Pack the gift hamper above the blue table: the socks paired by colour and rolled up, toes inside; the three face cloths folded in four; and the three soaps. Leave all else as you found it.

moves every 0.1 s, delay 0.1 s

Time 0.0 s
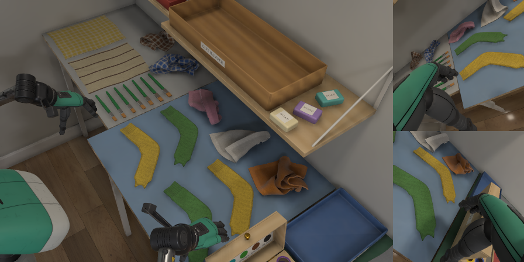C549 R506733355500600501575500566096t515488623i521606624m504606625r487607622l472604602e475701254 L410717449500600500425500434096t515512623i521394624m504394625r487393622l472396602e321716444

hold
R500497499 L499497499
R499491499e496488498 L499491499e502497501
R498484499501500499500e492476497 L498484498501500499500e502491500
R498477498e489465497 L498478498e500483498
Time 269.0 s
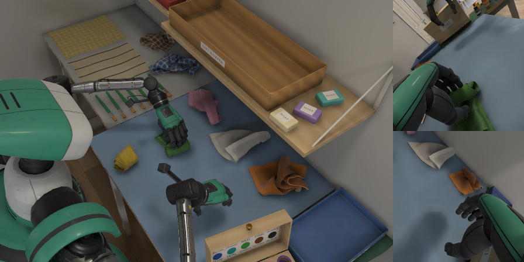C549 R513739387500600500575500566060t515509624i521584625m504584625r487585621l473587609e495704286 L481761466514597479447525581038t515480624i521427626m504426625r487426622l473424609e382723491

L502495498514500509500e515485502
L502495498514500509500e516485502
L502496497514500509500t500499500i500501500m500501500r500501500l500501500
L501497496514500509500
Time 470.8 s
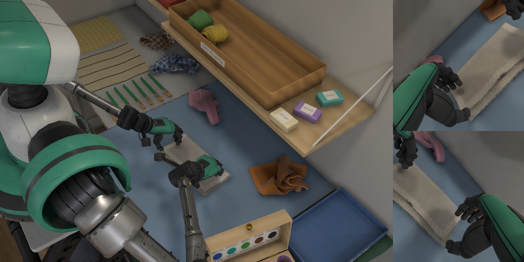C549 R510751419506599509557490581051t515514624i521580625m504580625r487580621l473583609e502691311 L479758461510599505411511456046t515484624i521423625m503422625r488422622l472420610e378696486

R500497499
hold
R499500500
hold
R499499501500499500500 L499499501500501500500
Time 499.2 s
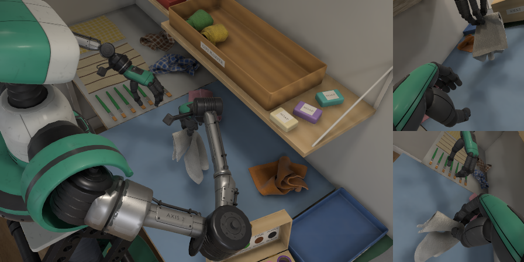C549 R497716439500600500466500594002t514540624i521556625m504557624r487552622l472554609e516679334 L462728484518595476404522517046t515484624i521423625m503422625r488422622l472420610e354655496

R503481496500517500500 L506489495486492499500
R503482496500517500500 L506489495485492500500
R502483496500516500500 L506489495485493500500
R502483497500516500500 L507490494486493500500
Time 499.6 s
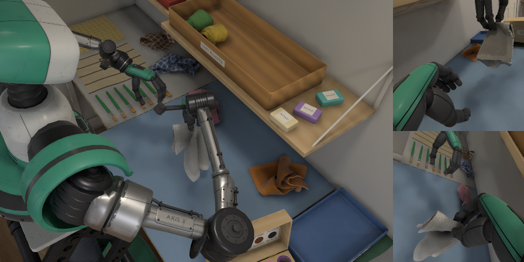C549 R499708437500600500489500599002t514540623i521556625m504557624r487552622l472554609e517676332 L465723481522588458403525501046t515484624i521423625m503422625r488422622l472420610e354655496

R503483497500516500500 L507490494486492500500
R503483496500517500500 L506490494486492500500
R502484496500517499500 L506490494486493500500t500499500r500502500l500501500
R502485496500516499500e503492504 L507490493486493500500i500501500m501502500
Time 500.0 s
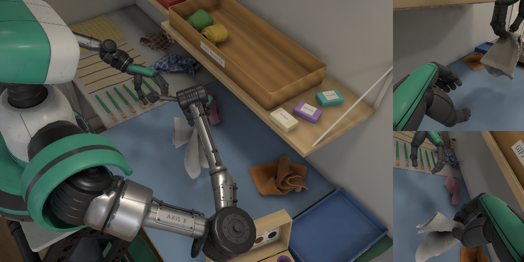C549 R500700435500600500517500599002t513540623i521556625m504557625r487552622l472554609e518674332 L468718478529576442404524484046t515484624i521423625m503422625r488422622l472420610e354656496

R503485497500516500500 L507491493487493500500t500498500i500503500m501503500r500503500
R503485497500516500500 L507491492487493500500t501495500i500502500m500501500l500502500
R502485497500516500500 L507490492487493500500t500498500i500502500m500502500r500502500l500500499
R502486496500516500500 L507490492487493500500t500498500m500501500l500502500
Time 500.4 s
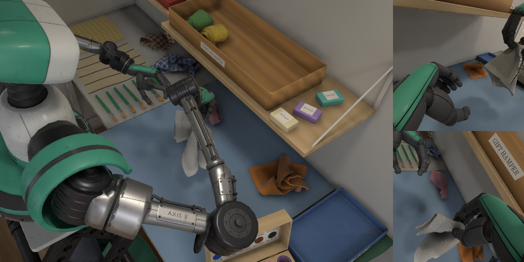C549 R501694434500600500539500592002t513540623i521556625m504558625r487552622l472554609e519671334 L471713474535564432407519470040t515480624i521425625m504424625r488425622l472422609e355656496

R503486496500517500500 L507491492487493500500t500493499i500505500m500503500r500502500l500503500
R503486496500517500500 L508491491487493499500t500500501i500501500m499500500
R503487497500516500500 L508491491487493499500t500495500i500503500m500502500r500502500l500503500
R502487497500516500500 L507492491487493500500t500501500i500501500m500502500
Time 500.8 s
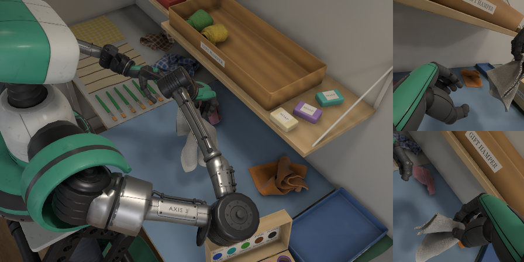C549 R502688432500600500560500580002t512540623i521556625m504558625r487552622l472554609e520670338 L475709470543550425410513458035t515477625i521428625m504426625r488427622l472425609e354659496

R502487497500516499500 L507491491487493500500t500497499i500503500m500501500r500503500l500502500
R502488496500516499500e502492514 L508490491487493500500t501492498i500505499m500502499
R502489496499516500500e504486512 L508491491487493500500t500501500i500501500m501500500l500502500
R502491497499513500500e504484509 L507493492489495499500t500498500i500502500m500502500
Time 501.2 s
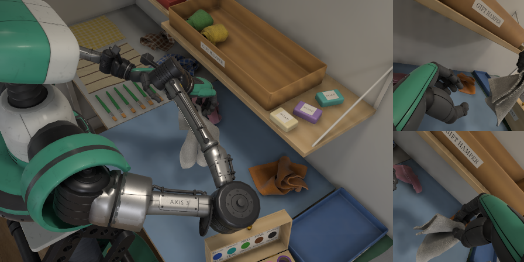C549 R503683431500600500577499563002t512540623i521556625m504558625r487552622l472554609e521666344 L478705466551535421415504447027t516472623i521432625m504429625r488430622l472427609e353665494

R502493498500509500500e502487506 L505495494492496500500t499504501i500499500
R501496499500505500500e501493503 Lt500499500i500501500m499500500
L501499498499499500500t500502500i500499500m500501500
R500500500 Lt500502500
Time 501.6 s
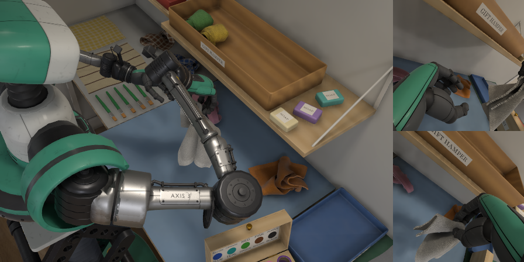C549 R504682430500600500583500556001t512540623i521556625m504558625r487552622l472554609e522662346 L480703465554529421417500444028t515474624i521432625m504429625r488430622l472428609e353667493

hold
hold
hold
hold
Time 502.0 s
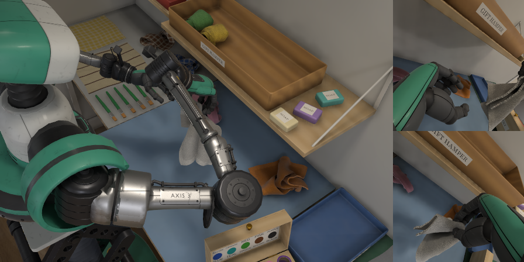C549 R504682430500600500583500556001t512540623i521556625m504558625r487552622l472554609e522662346 L480703465554529421417500444030t515476624i521431625m504431625r488430622l472428609e353667493

hold
hold
hold
hold
